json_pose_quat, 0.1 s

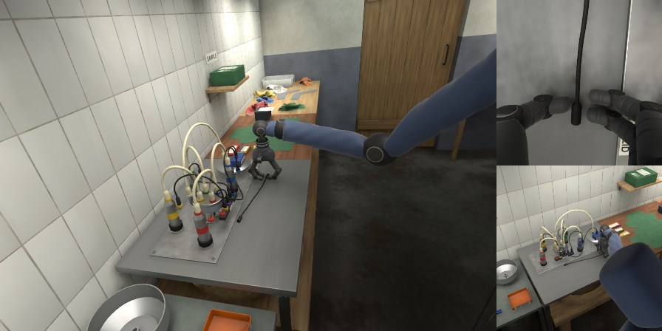R 706 -861 2, 0 0 -100, 88 -48 0, 23, tips 0 -24 158, 15 21 160, -15 22 160. Base. Camera 883 288 701, -8 -88 -47, -98 15 -12
{"arm": {"position": [0.706, -0.861, 0.002], "rotation": [0.000, -0.859, -0.512, -0.001], "gripper": 0.023, "thumb": [0.000, -0.024, 0.158], "index": [0.015, 0.021, 0.160], "middle": [-0.015, 0.022, 0.160]}, "base": [0.000, 0.000, 0.000]}

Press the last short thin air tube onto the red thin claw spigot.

{"arm": {"position": [0.706, -0.860, -0.004], "rotation": [0.000, -0.859, -0.512, -0.002], "gripper": 0.021, "thumb": [0.000, -0.022, 0.158], "index": [0.015, 0.020, 0.160], "middle": [-0.015, 0.020, 0.160]}}
